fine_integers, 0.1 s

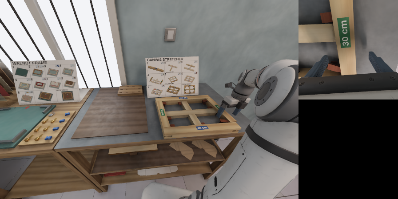R 501 -207 44, -1 1 -100, 33 -94 -1, 98. Base. Camera 9 166 461, 79 15 -60, 18 -98 0
50102,-20706,4446,-30880,-5264,124,9804,0,0,0

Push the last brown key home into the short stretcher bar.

49721,-20868,3627,-30965,-5269,-16,9804,3,0,0
